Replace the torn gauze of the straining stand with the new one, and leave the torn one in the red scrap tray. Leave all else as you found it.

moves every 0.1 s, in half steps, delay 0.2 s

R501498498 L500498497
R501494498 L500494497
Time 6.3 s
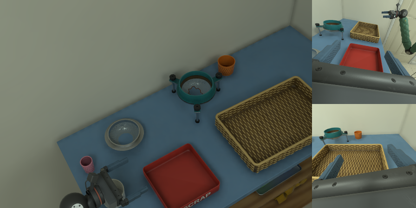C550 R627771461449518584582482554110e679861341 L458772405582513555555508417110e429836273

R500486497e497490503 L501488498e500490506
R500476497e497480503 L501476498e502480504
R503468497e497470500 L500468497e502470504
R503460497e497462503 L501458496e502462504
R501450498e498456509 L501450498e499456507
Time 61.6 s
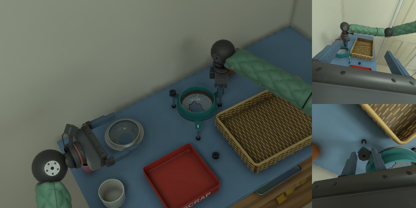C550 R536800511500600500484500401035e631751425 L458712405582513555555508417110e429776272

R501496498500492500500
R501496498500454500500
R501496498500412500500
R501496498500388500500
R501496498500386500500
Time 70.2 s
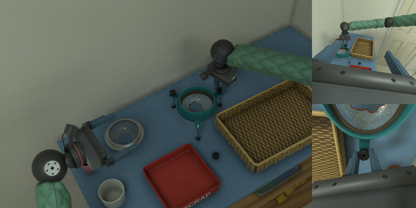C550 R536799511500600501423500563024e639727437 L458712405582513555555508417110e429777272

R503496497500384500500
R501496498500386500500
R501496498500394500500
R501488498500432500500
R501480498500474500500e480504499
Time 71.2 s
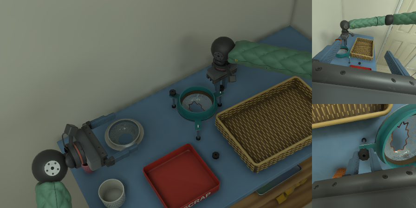C550 R536796511500600501415500447024e641721439 L458712405582513555555508417110e429777272

hold
R503480500500526500500
R506466502500552500500
R512466508500574500500
R518484513500586500500
R526508522500594500500
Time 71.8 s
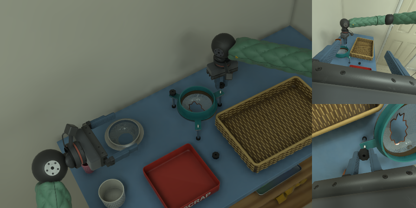C550 R537792511500600500405500469024e641719439 L458712405582513555555508417110e429776272

R532528530500594500500
R538540535500594500500
R540544534500592500500
R540546534502592501500
R540546534502594501500
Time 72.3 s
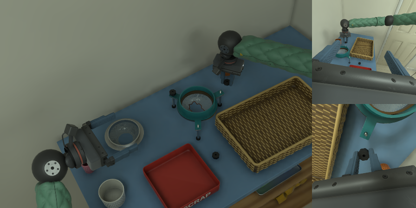C550 R544797519500600500413500550024e641723438 L458712405582513555555508417110e429776272

R537548531501596498500
R529552525501594498500
R518550516503586500500
R510550506500574500500
R507542501500552500500
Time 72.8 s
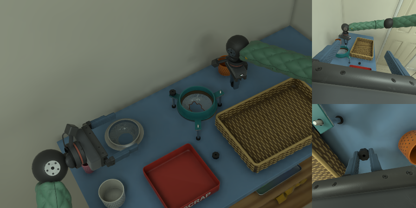C550 R553811527500600500480500598024e639729436 L458712405582513555555508417110e429777272

R503528500500530500500
R501516498502514501500
R500508497502504501520
R503502497
R501498496500500500500
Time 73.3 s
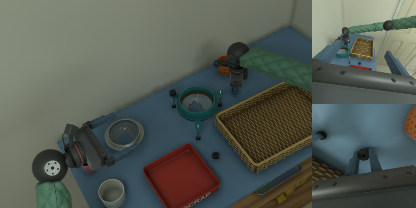C550 R554820528500600500514500599024e635734434 L458712405582513555555508417110e429776272

R501496498
hold
hold
hold
hold
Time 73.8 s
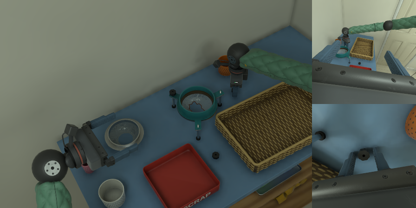C550 R554821528500600500514500599044e635734434 L458712405582513555555508417110e429777272

hold
R501496496
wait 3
R500470497500510500500
R500442497500524500500e485492505
R494422498500552500500
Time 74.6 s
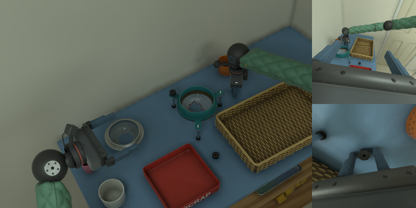C550 R554820528500600500515500599044e635734434 L458712405582513555555508417110e429777272

R485420493500578500500
R472422492500594500500
R462434489500596500500
R448444484500596500500
R439454482498596499500
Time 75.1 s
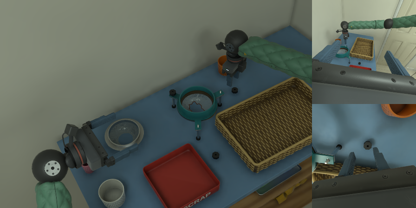C550 R550802527500600500569500573044e638730435 L458712405582513555555508417110e429777272

R426464479498594499500
R414472477500596500500
R409478475501596498500
R409480475500596500500e391508489
R406480475500596500500
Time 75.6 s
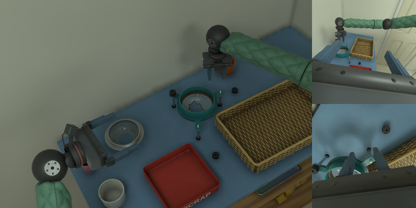C550 R531792522500600500600500495044e626730436 L458712405582513555555508417110e429777272

R409482475500596500500
R409480475501596498500
R410480476500596500500
R406480475502598501500
R413488476500598500500
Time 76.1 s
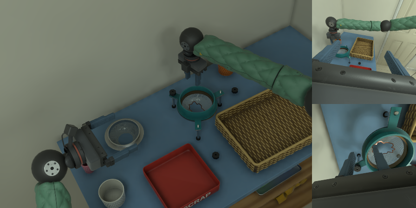C550 R506788517500600499561499421044e605731433 L458712405582513555555508417110e429776272

R433510480500596500500
R455528485500590500500
R481526492500558500500
R498508496502522501500
hold
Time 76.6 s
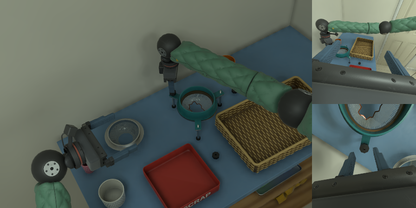C550 R487791512500600499482499402044e585730428 L458712405582513555554508417110e429776272

hold
R504514498
R504532498
R503538497
R503530497
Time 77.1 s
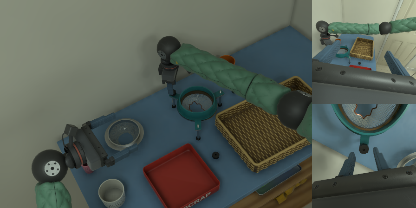C550 R488794512500600500478500402044e584731427 L458712405582513555555508417110e429776272

R503520497
R505508497
hold
hold
hold
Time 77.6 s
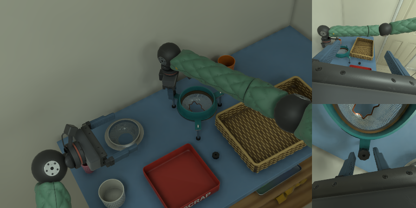C550 R488800512500600500478500402044e582732426 L458712405582513555555508417110e429776272

R503496497500500500460
R503496497500500500460
R503496497500500500460
R504496498500500500470
hold
hold
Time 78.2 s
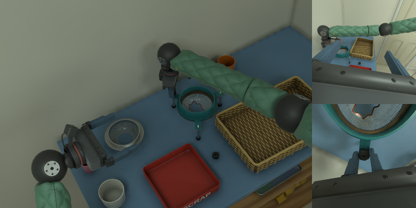C550 R487800512500600500478500402026e582732426 L458712405582513555555508417110e429776272

R504496498500492500500
R504496498500480500500
R503496497500452500500
R504496498500418500500
R504496498500394500500e462482489
R504496498499388502500
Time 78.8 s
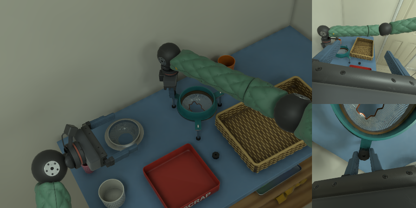C550 R487800512500600500494500400026e581732426 L458712405582513555555508417110e429776272

R503496497499386502500
R503496497499388502500
R503496497499388502500
R503496497500388500500
R503496497500386500500
